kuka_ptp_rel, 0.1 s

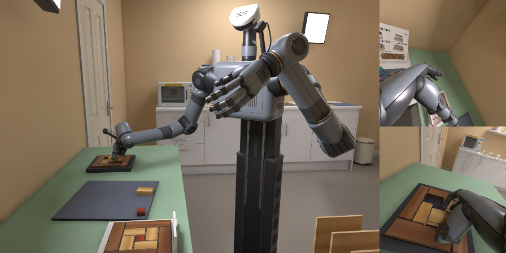R joints -14 28 17 93 -9 -95 136, 301 -655 53, 25 -29 -92, -83 -56 -5, 19, tips 17 22 108, 26 71 109, 6 45 64, -14 43 56. L joints 28 40 3 127 56 -86 99, 585 179 469, 25 -86 -44, -84 -42 35, 96, tips 17 13 122, 29 -106 123, 6 -107 125, -18 -107 121. Torso joints 799. Base. Camera 1163 553 524, -77 -61 -20, -62 78 0

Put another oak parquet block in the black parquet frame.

R: PTP_REL {A1 -0.03, A2 0.01, A3 0.03, A4 -0.03, A5 0.03, A6 0.06, A7 -0.02}
R: GRIP(4.1)
